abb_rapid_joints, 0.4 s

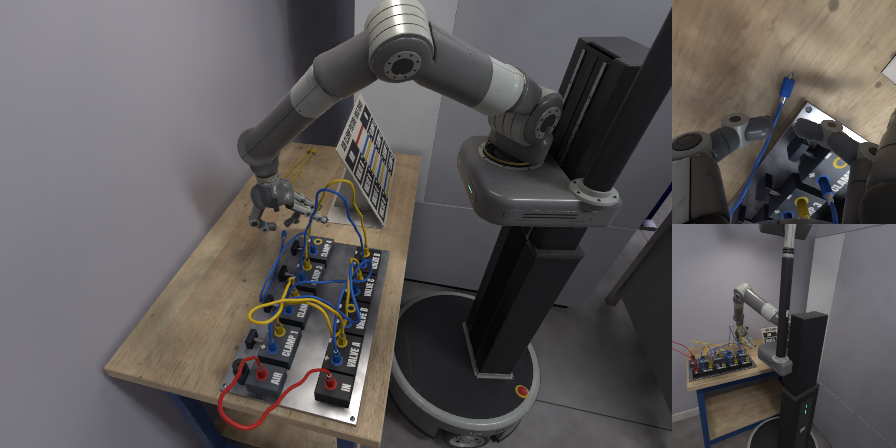R joints -30 57 -36 90 -132 -55 -23, 650 21 66, -4 -11 -99, -94 -34 7, 21, tips 0 -23 158, 30 122 159, 0 21 160, -30 125 157. Torso joints 867. Base. Camera 430 793 747, 6 -76 -65, -100 -6 -2
MoveAbsJ [-29.7,56.9,-35.9,90.5,-132.0,-54.6,-23.4], vmax, fine, tool0;
g_MoveTo 21.1;
Set_thumb [0.0,-23.4,158.0];
Set_index [30.3,122.0,159.5];
Set_middle [0.0,21.0,160.1];
Set_ring [-30.3,124.6,157.0];
Set_torso [867.3];
Set_base [0.0,0.0,0.0];

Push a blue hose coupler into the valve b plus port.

MoveAbsJ [-31.2,58.6,-36.6,90.9,-132.6,-51.8,-23.4], vmax, fine, tool0;
g_MoveTo 21.2;
Set_thumb [0.0,-23.6,158.0];
Set_index [30.3,126.1,155.3];
Set_middle [0.0,21.5,159.9];
Set_ring [-30.3,124.8,156.8];
Set_base [0.1,0.0,0.0];
